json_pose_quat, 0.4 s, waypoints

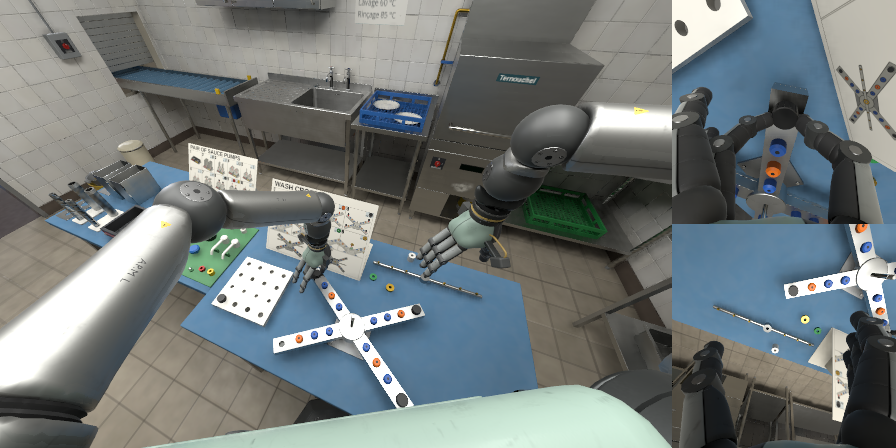R 397 -324 335, 0 0 -100, 0 100 0, 126, tips 0 -75 145, 23 74 147, 0 74 147, -23 74 147. L 549 6 84, -6 6 -100, 53 -84 -9, 20, tips 0 20 144, 23 -78 145, 0 -17 146, -23 -79 144. Base. Head -7 47. Camera 134 -12 779, 68 -8 -73, -12 -99 0
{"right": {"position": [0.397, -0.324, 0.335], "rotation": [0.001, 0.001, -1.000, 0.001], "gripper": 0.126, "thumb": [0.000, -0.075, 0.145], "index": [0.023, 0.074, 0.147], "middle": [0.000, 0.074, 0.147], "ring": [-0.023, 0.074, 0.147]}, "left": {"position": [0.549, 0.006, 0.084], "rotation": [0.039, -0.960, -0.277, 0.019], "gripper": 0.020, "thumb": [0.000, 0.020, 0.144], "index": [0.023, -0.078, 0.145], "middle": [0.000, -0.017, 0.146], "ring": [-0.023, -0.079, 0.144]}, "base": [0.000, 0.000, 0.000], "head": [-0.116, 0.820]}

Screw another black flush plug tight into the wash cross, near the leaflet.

{"left": {"position": [0.551, 0.008, 0.086], "rotation": [0.040, -0.960, -0.275, 0.017], "gripper": 0.022, "thumb": [0.000, 0.021, 0.144], "index": [0.023, -0.079, 0.145], "middle": [0.000, -0.018, 0.146], "ring": [-0.023, -0.081, 0.143]}}
